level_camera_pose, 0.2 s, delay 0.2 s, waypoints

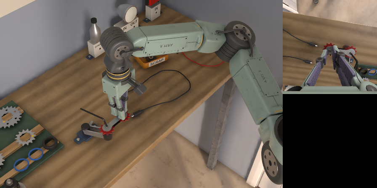R -62 842 736, 0 100 0, -57 0 -82, 15. Camera 940, 0 72 69, 100 0 0
R485710434500600500443500418015

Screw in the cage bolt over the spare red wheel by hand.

R484710433500600500512500401000
